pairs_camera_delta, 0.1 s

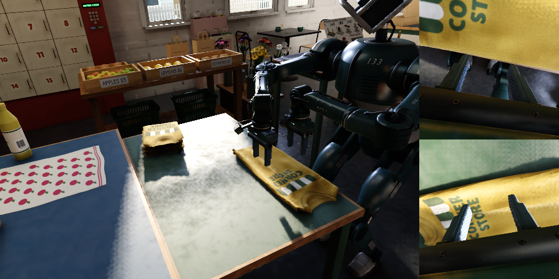R 187 67 986, 8 88 48, -43 -40 81, 59. L 329 30 1038, 7 88 48, -42 -41 81, 61. Base. Camera 618, -7 -88 -47

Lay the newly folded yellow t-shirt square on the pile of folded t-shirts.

R: position x=+0 y=+16 z=+7 rotation rx=+0.0 ry=+0.0 rz=+0.0 | L: position x=+1 y=+15 z=+8 rotation rx=+0.0 ry=+0.0 rz=+0.1
